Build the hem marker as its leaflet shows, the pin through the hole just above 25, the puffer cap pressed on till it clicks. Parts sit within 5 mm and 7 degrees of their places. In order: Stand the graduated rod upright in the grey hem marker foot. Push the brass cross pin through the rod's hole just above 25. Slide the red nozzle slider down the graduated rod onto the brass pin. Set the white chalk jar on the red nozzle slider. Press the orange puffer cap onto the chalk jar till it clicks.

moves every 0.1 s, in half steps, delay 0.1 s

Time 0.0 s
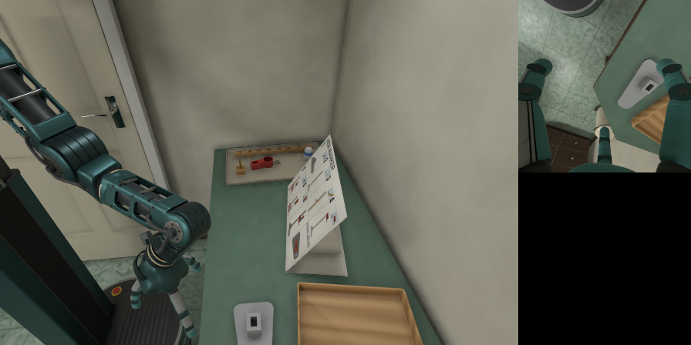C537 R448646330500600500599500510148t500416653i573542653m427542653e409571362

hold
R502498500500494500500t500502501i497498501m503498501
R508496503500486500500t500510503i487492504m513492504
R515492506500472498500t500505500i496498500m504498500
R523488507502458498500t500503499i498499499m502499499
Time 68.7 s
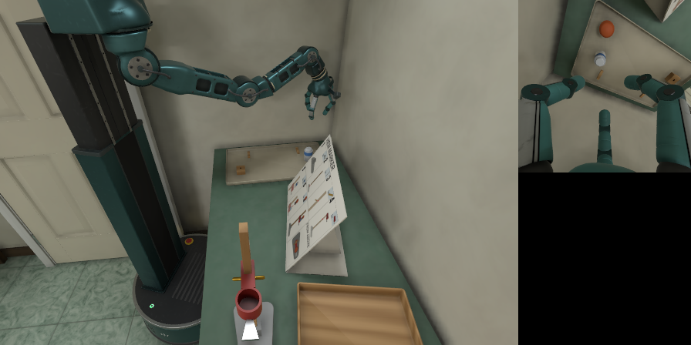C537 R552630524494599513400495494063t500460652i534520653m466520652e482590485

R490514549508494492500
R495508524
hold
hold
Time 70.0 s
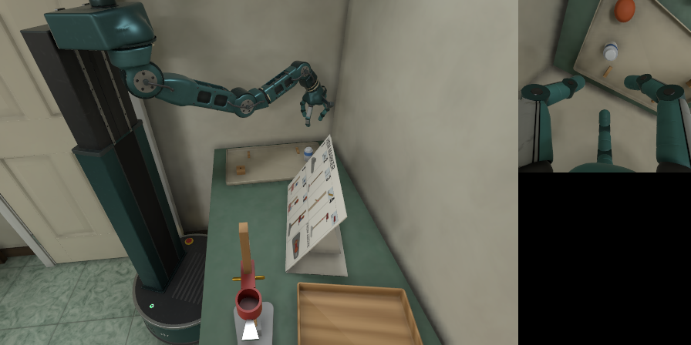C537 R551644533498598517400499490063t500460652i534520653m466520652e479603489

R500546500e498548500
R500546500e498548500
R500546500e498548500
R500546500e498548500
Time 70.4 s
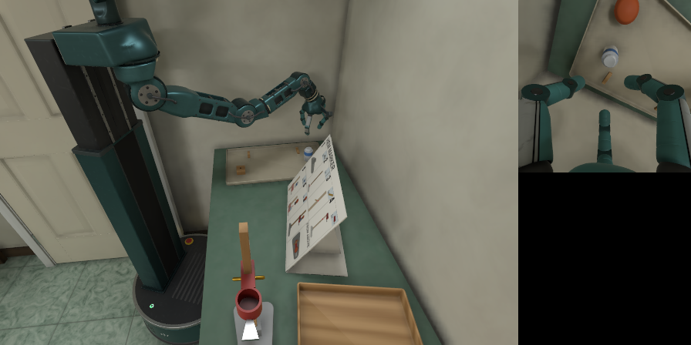C537 R551654533498598517400500490063t500460652i534520653m466520652e479613489

R500546500e500548500
R500540500e500546500
R500528500e500538500
R500514500
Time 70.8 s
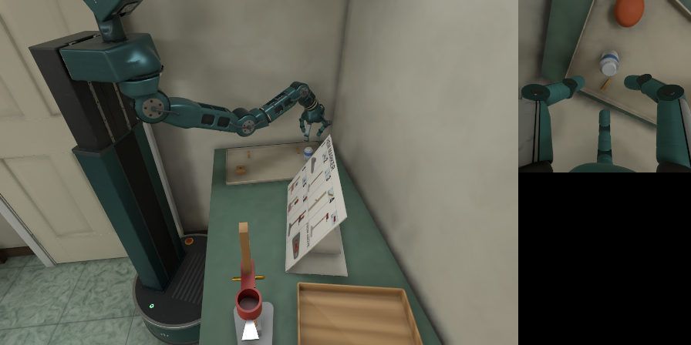C537 R551663533498598517400500490063t500460652i534520653m466520652e479622489

hold
hold
R500516498
R500530498500500498500
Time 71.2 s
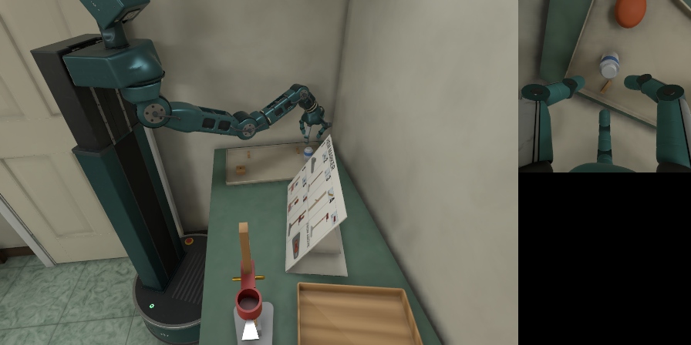C537 R551665533498598518400500490063t500460652i534520653m466520652e479625489

R500538498
R500534500
R500522500500498500500
hold
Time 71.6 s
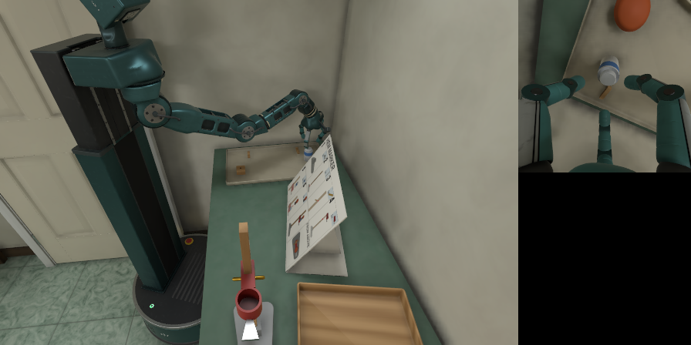C537 R551671533499598517400500490063t500460652i534520653m466520652e478627489

hold
hold
R498510498
R497522497500502500500
R497538495
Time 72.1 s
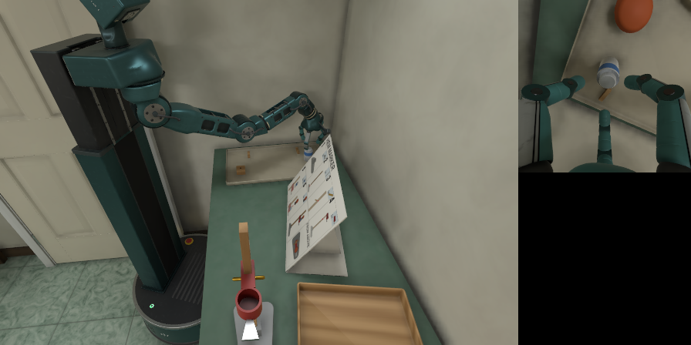C537 R551673533499598517401500489063t500460652i534520653m466520652e478628488

R499544496t500503500i498499500m502499500
R500546498t500503499i495497499m505497499
R500538500t500510497i487492496m513492496
R500526500t500503500i497498500m503498500
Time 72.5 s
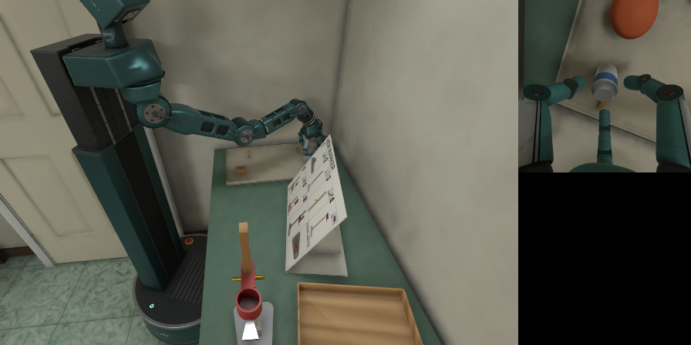C537 R550681532498599517400500490059t500462652i533519652m467519652e477630487

R500514500t500508499i491495498m509495498
R500506500t500497502i504503502m495503502
Rm496502501
hold
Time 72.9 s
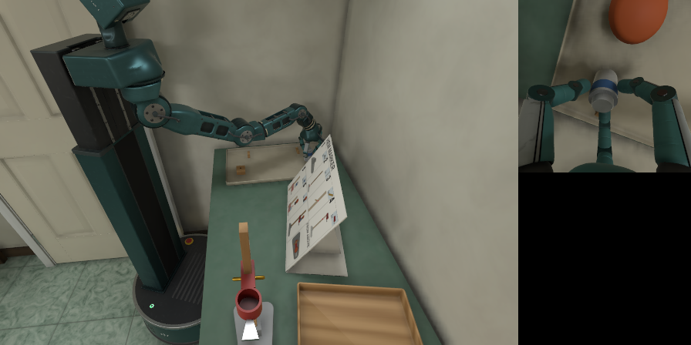C537 R550685532499599517400500490042t500469651i525514651m475514651e476631487

R500500500t500502501i498499501m502499501
Rt500505500
Rt500505500i496498500
Rt500506500i495497500m505497500
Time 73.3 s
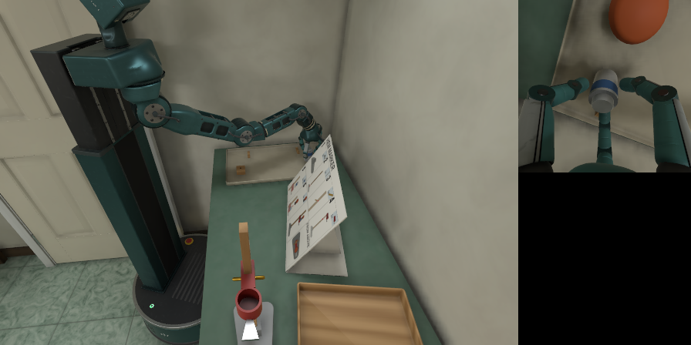C537 R550685532499598517400500490047t500468653i527516653m472516653e476631487

Rt500506500m505497500
Rt500508497i490494496m510494496
Rt500516493i480489490m520489490
hold
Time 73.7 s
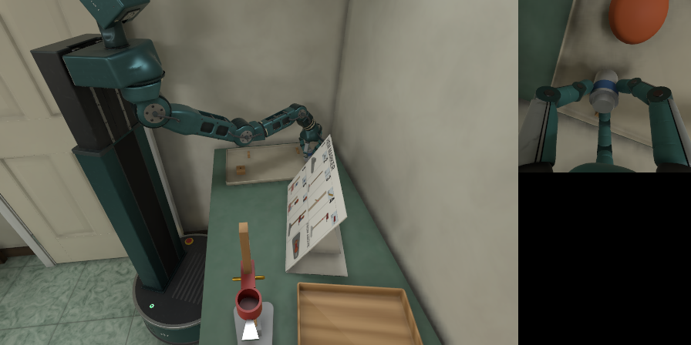C537 R550685532499598517400500490037t500473653i523513653m476514653e476631487

Rt500513495i482490492m517490492
Rt500515494i481489491m519489491
Ri480489490
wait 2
R500490500i481489491
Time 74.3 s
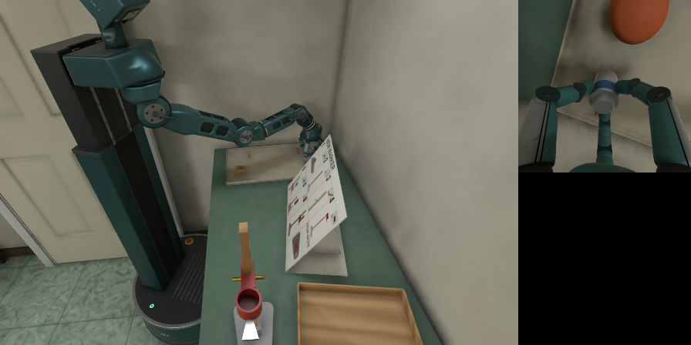C537 R550685532499599517400500490034t500475652i522513652m478513652e476631487

R500478500
R500462500
R502448500
R505438497t500514494i482489491m518490491
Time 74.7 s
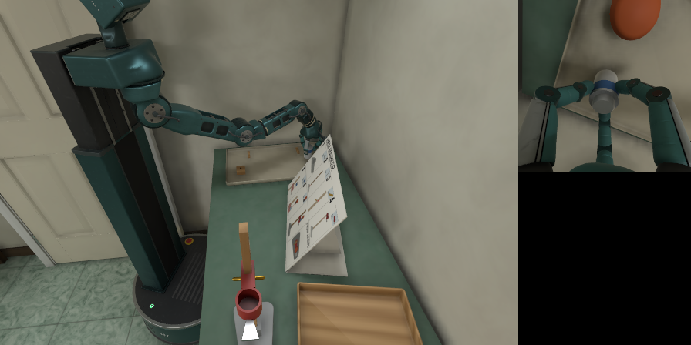C537 R550680532499598517400500490034t500475652i522513652m478513652e476630487

R510434492
R524430478500504500500
R540424467500506498500
R551420452497506497500
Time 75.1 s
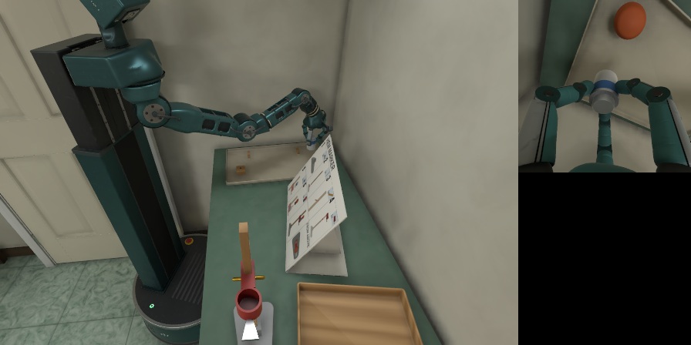C537 R554666529499598517400501492034t500474652i522513652m478513652e479626488

R552420448497506497500
R550418440499508496500
R547420436500510498500
R542422429498510498500
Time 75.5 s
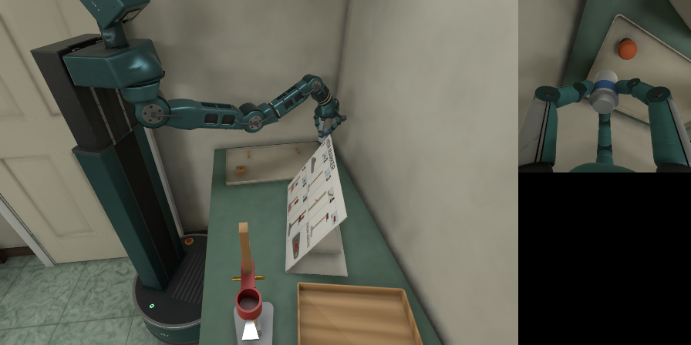C537 R564649518503599516400503497034t500475652i522513652m478513652e487614484

R539422424498510498500
R531428419498510500500
R528432414500512502500
R521440407501514504500
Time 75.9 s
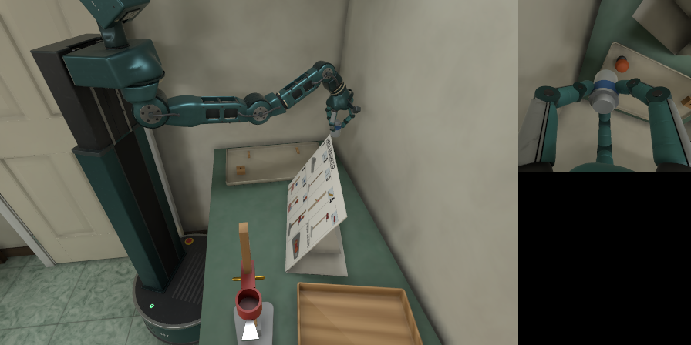C537 R572634502504599515400503504034t500475652i522513652m478513652e493603477

R515448402499516504500
R512456397499516504500
R510460395499516504500
R505466392501518506500
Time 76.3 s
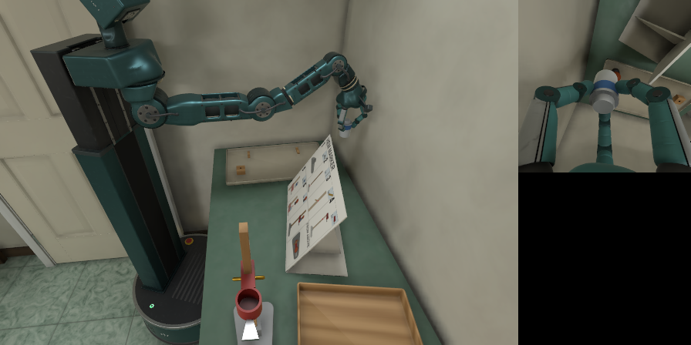C537 R575624482503599515401500515034t500475652i522513652m478513652e497594467

R501472391501518506500
R496476390501518506500
R494478389499518504500
R492478389499520504500
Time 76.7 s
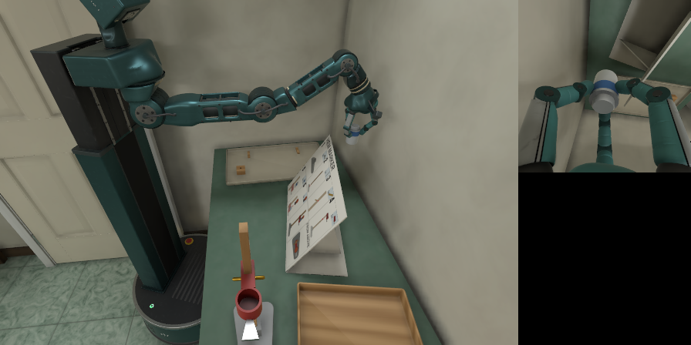C537 R575618460500599515404496528034t500475652i522513652m478513652e498589455

R490480390498520502500
R488482390500518502500
R486482388498518502500
R482482389498518500500
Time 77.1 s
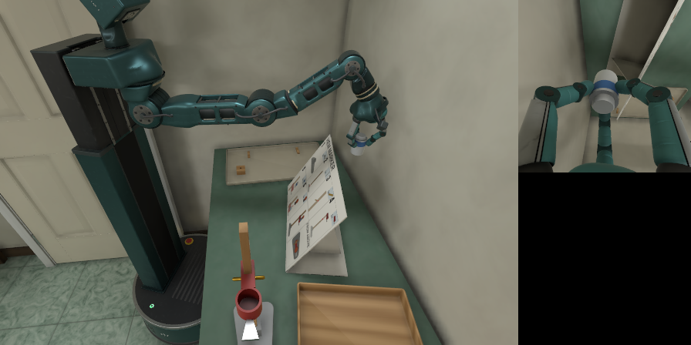C537 R573614437501599515409495540034t500475652i522513652m478513652e498587443

R478482390498518500500
R474482391498518500500
R472482391498520500500
R471482394498520498500
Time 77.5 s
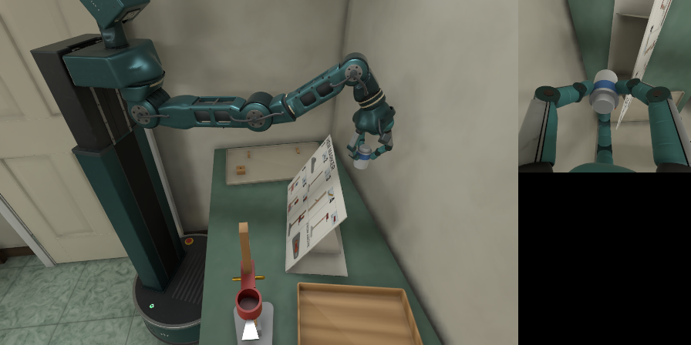C537 R569611414502599514415495552034t500475652i522513652m478513652e496584431

R467482395498518498500
R463482396498518498500
R459482396498518498500
R457480397496518499500
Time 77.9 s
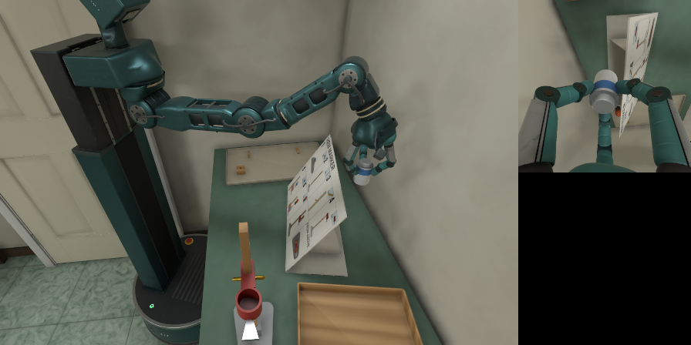C537 R562607393505599512423496563034t500475652i522513652m478513652e493582420

R453480400496518499500
R450482402496518499500
R446482403496518499500
R442482404496518499500
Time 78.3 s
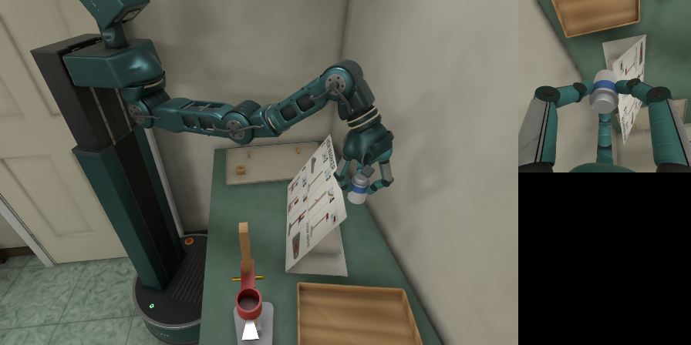C537 R552604372507599509431499573034t500475652i522513652m478513652e488580409

R441484407498518498500i481489490
R437484409498518498500
R433484410496518499500
R428484413496520499500
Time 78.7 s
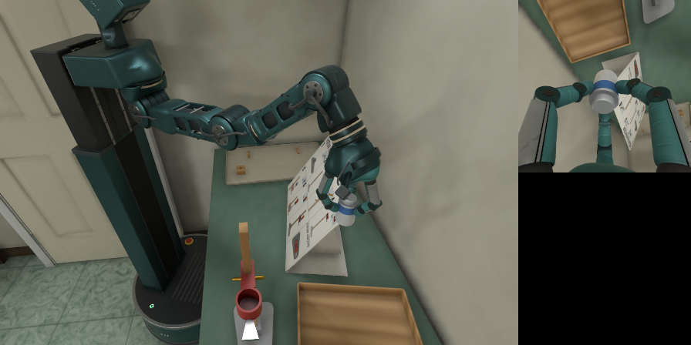C537 R540600353509599506441501581034t500475652i522513652m478513652e481578399

R424488416496520499500
R423490421498520498500
R420494423498520498500
R416496426498522498500
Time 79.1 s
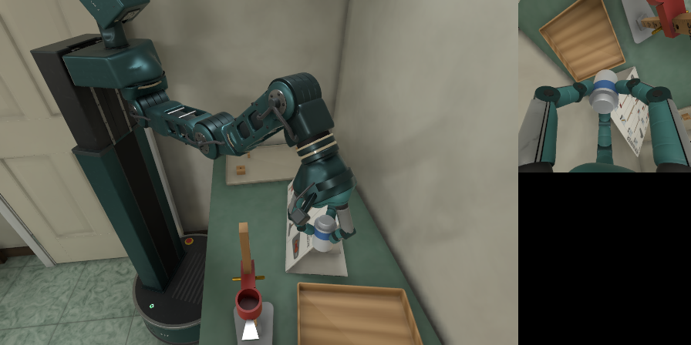C537 R524598335511599502453503588034t500475652i522513652m478513652e473578390

R411502431500522498500
R409512440502524498500
R407524449506524499500
R412540462508526498500
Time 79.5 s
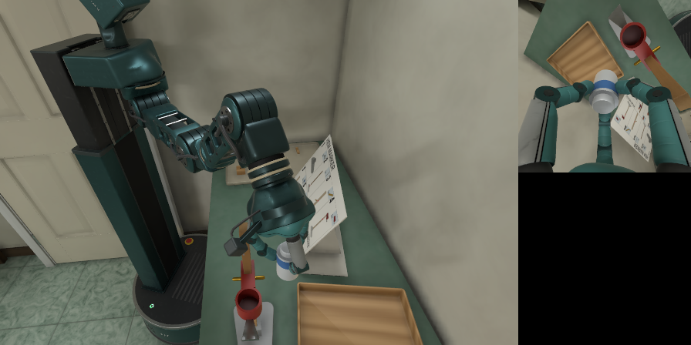C537 R506599322513599500468504595034t500475652i522513652m478513652e464582382

R419548475511524495500
R440546489509520496500
R460532496508512498500
R482518502504506499500
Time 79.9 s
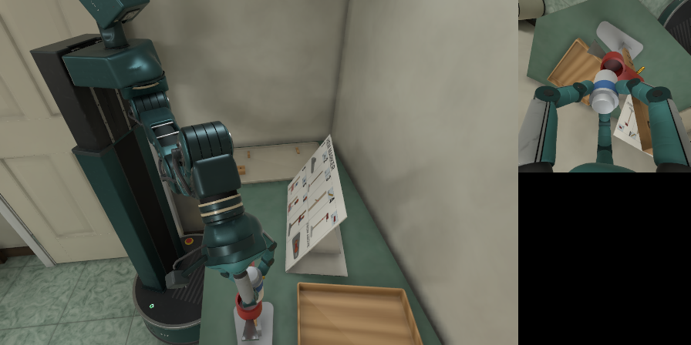C537 R491608317516599505484498599034t500475652i522513652m478513652e455592376

hold
hold
hold
hold
R500506502500500502500
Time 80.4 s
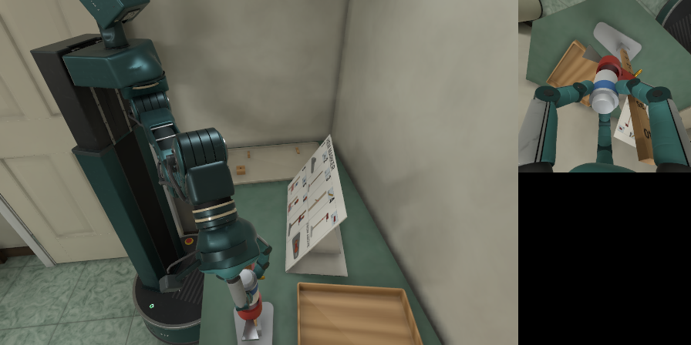C537 R490610317517598506485497599034t500475652i522513652m478513652e453595376

R501514504499500504500
R501518506
R501518506498500502500
R501512504
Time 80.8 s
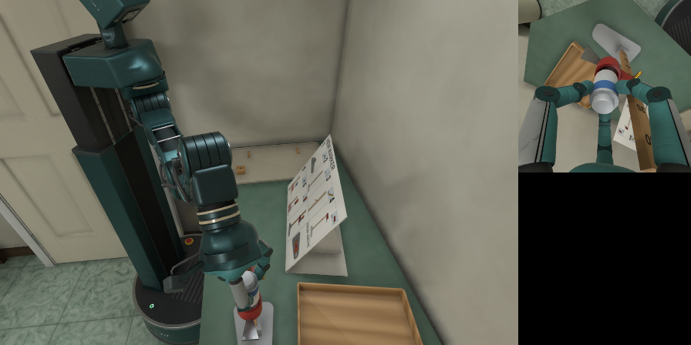C537 R490612318515599505485497599034t500475652i522513652m478513652e454597376

hold
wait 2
R498504502500500502500
R498508502
R498510502
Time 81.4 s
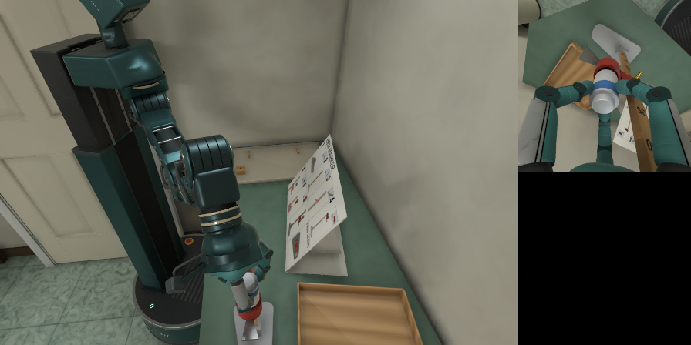C537 R490614318514599505485497599034t500475652i522513652m478513652e454599377

R500508502
R500510500
R500510500
R500506500498500500500
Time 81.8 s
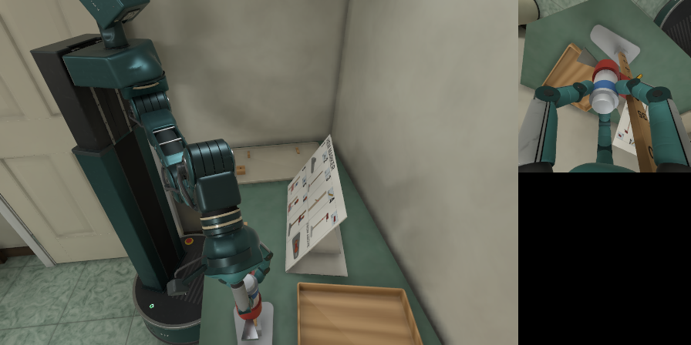C537 R490616319513599505485497599034t500475652i522513652m478513652e455600377

hold
hold
hold
R500510502
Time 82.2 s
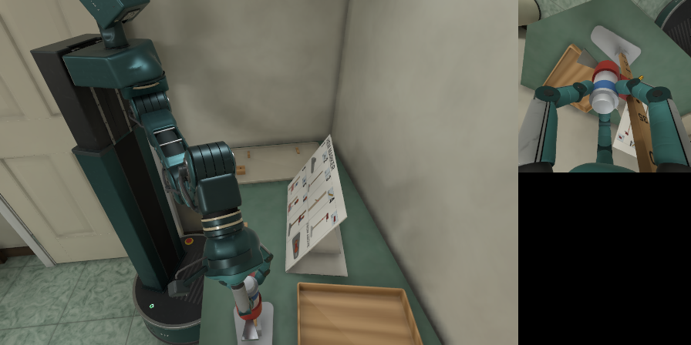C537 R490617319513599504485498599034t500475652i522513652m478513652e455602377

R500520502
R500524502
R500520500
R498518500
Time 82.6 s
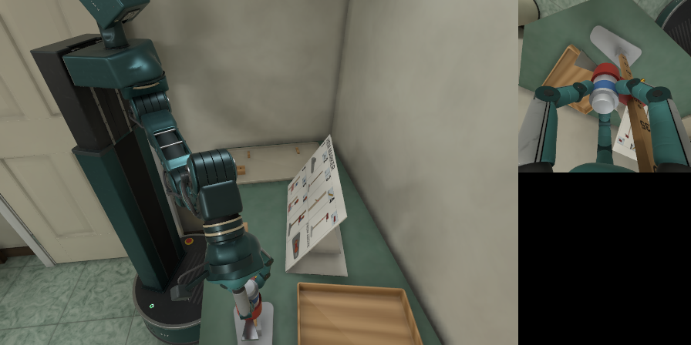C537 R490620319513599504485498599034t500475652i522513652m478513652e454604378

R498512500
R500506500
hold
R500502502
Ri481488489m518489491
hold
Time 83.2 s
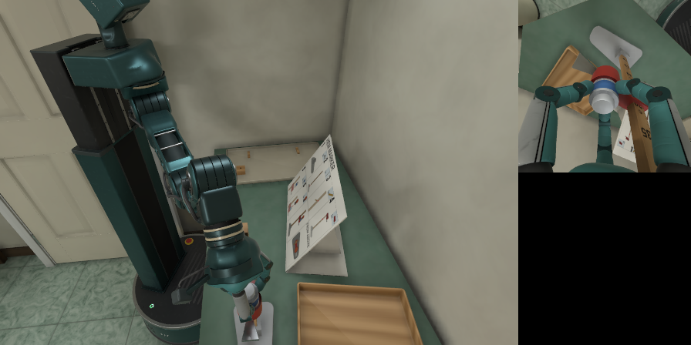C537 R490622319513599504485498599034t500474652i522513652m478513651e454606378

Rt500511496i485491493m514491494
Rt500504499i495497498m505497498
Rt500499500i501500500m499500500
Rt500499500i501501500
Rt500498500i501501500m499501500
Rt500498500i502501500m498501500
Rt500494500i506503500m495503500
Rt500494500m495503500
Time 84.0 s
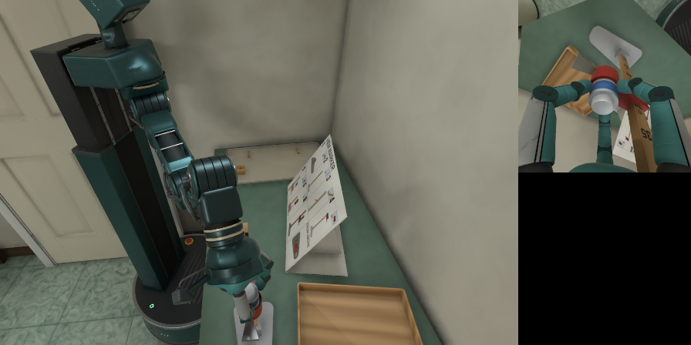C537 R490623319513599505485497599041t500471652i524514652m475514652e454607378

Ri505503500
hold
Rm498501500
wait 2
R500496500t500498500i502501500m498501500
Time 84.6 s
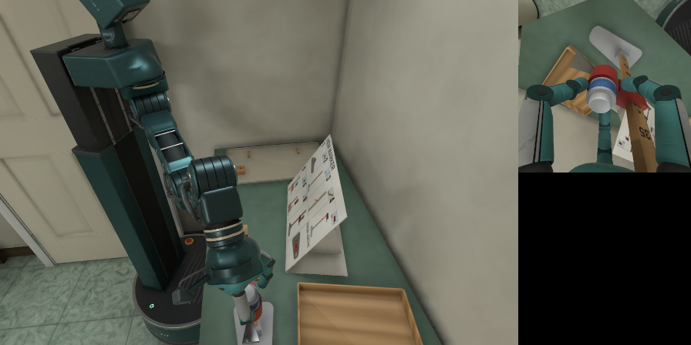C537 R490623319513599504485497599053t500466652i530517652m470517652e454607378

R500490500t500496500i503502500m497502500
R500478500t500496500i504502500
R500464500
R506450499496498499500
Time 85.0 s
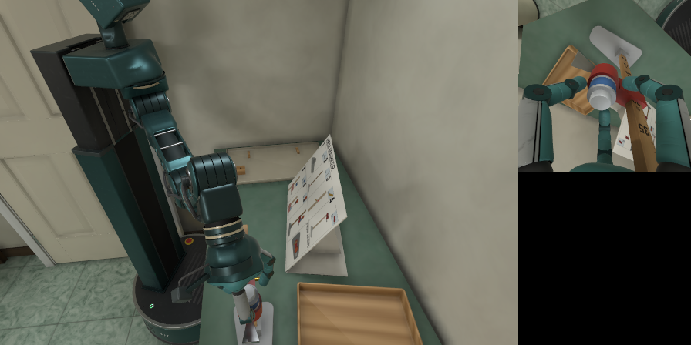C537 R490621319513599504485497599059t500462652i532519652m468519652e454605378

R518442496491494498500t500499500m499501500
R541436493481488498500
R564434492471484498500
R584440500467480497500
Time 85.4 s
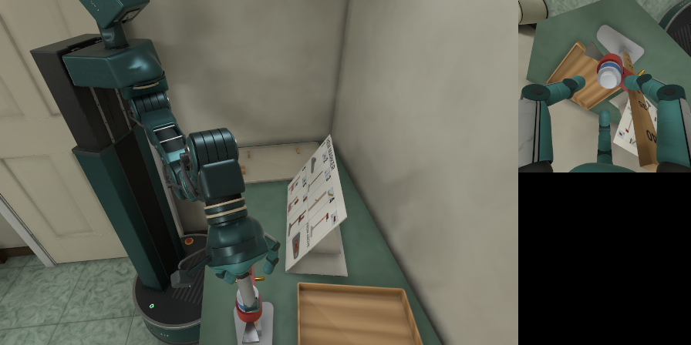C537 R493610318514599499481504598062t500461652i534520652m466519652e457597378

R595452514469476499500t500499500
R598470534476476501500
R597488550482476502500
R592506564491478504500
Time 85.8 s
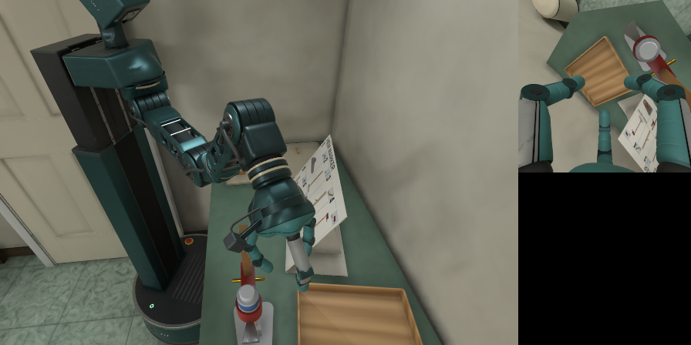C537 R512599320516597481466524591063t500460652i534520652m466520652e466593384

R584520574497480505500
R577528581501482506500
R570532585502482508500i501501500m499501500
R564532588504482509500
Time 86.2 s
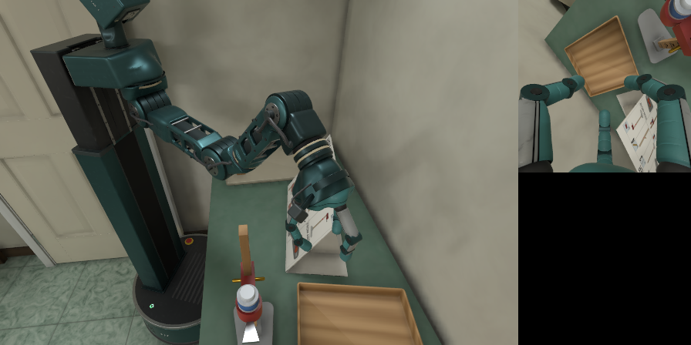C537 R529602334516597479453526584063t500460652i534520652m466520652e476596394

R561534591506482509500
R558532596506484509500
R554532597506484507500
R550532599504482507500
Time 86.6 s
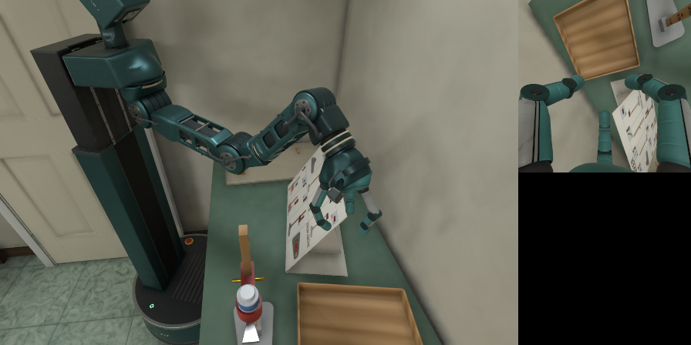C537 R542609353512598484441520578064t500460652i535520652m465520652e483599404

R547530600504482507500
R545526603504482507500
R543524603504482507500t500499500
R542522606503482505500
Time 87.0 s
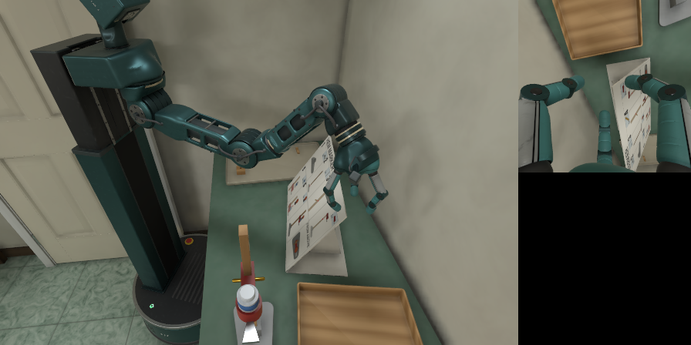C537 R552615374508599487431515571064t500460652i535520652m465520652e489603415

R540520606503482503500
R538516608501480504500
R534512609500480502500
R532510610500480500500
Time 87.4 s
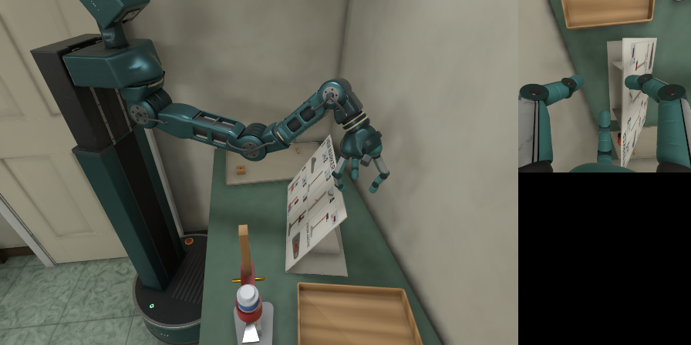C537 R560619396506599490421511561065t500459652i535520652m465520652e493605427

R532508610500480498500
R531504612500480498500
R529502612498478498500
R527502613497478497500
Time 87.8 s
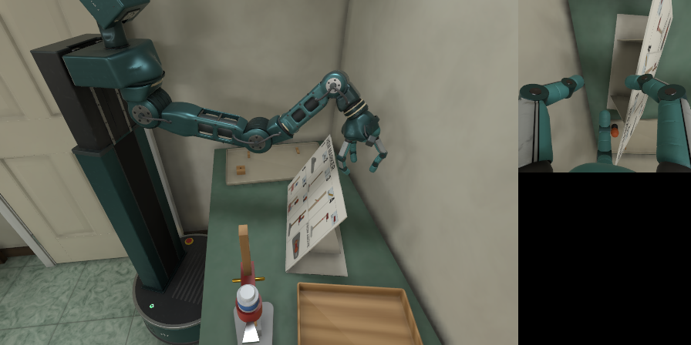C537 R567621418508599490414512549065t500459652i535520652m465520652e495607440

R525500613499478494500
R521498614498478492500
R519496613498478490500
R517498613498478490500
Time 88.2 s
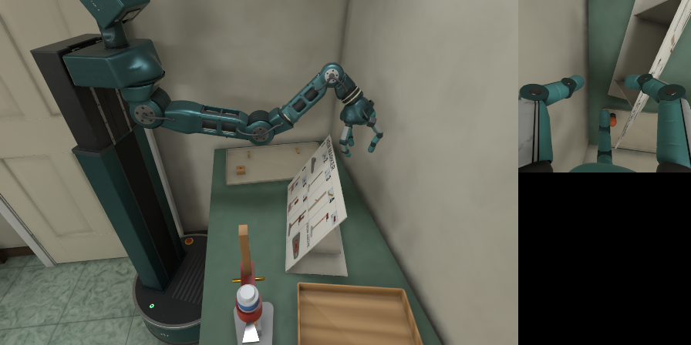C537 R572621442513599490408516535065t500459652i535520652m465520652e496607453

R515498613498478490500
R513500614498478490500
R508504613500478490500
R504510614500478490500
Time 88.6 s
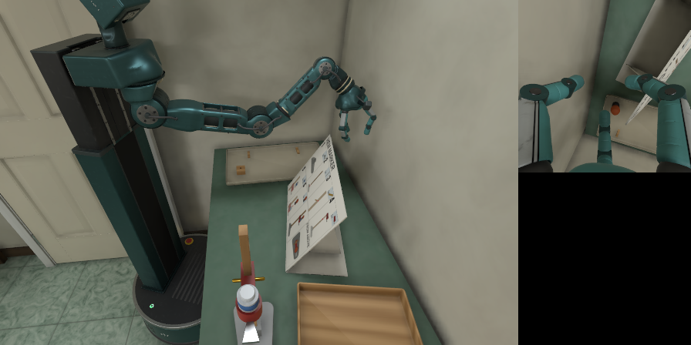C537 R576621465521597490405523519065t500459652i535520652m465520652e494608465

R500518613500478490500
R495532608499480494500
R489546601499482496500
R483562590498484498500
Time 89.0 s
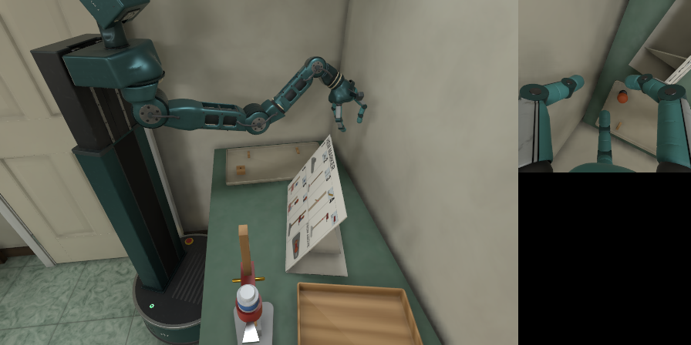C537 R576624488529596493404529504065t500459652i535520652m465520652e491612476

R478578577497486503500
R472588559495488507500
R469596546496492509500
R464602532496494511500
